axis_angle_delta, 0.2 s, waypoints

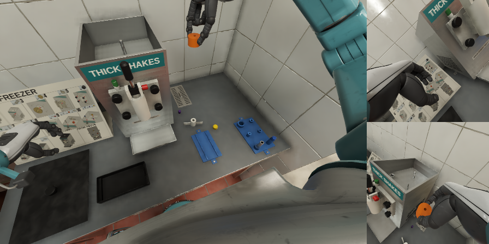R 530 -206 1161, -9 33 -94, 97 26 0, 19, tips 15 22 124, 15 68 125, 6 45 63. L 449 278 969, 31 -5 -95, -94 16 -31, 36, tips 16 -21 124, 24 -72 125, 6 -72 125. Base. Camera 138 -25 1344, 53 -20 -82, -35 -94 0

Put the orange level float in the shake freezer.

right position: 1.0 5.7 7.5; rotation: 0.99 -0.14 -0.07 0.3; gripper: 0.4; thumb: 0.1 1.7 -0.4; index: 0.2 -1.5 -0.5; middle: 0.0 0.0 0.0
left position: 0.0 0.0 0.0; rotation: -0.21 -0.87 0.44 0.5; gripper: 3.6; thumb: 0.0 0.0 0.0; index: 0.0 -0.1 0.1; middle: 0.0 0.0 0.0
base: -0.1 0.0 0.0
